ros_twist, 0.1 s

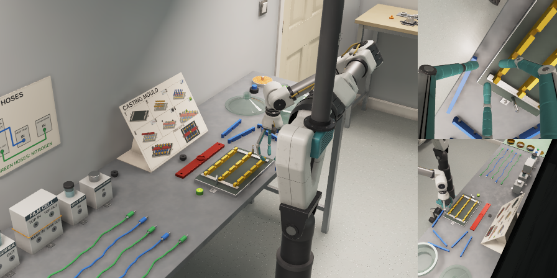R 302 -493 60, -1 0 -100, 100 -3 -1, 43, tips 0 -24 199, 25 15 199, -25 14 199. Base. Camera -418 1357 1298, 41 -76 -51, -88 -48 0

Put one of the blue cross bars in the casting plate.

twist: {linear: {x: -0.057, y: -0.107, z: -0.032}, angular: {x: 0.00, y: 0.00, z: 0.07}}
gripper: {position: 0.037}
thumb: {thumb_x: 0.000, thumb_y: 0.000, thumb_z: 0.000}
index: {index_x: -0.014, index_y: -0.004, index_z: 0.000}
middle: {middle_x: 0.013, middle_y: -0.004, middle_z: 0.000}
cmd_vel: {linear: {x: 0.000, y: 0.000}, angular: {z: 0.00}}
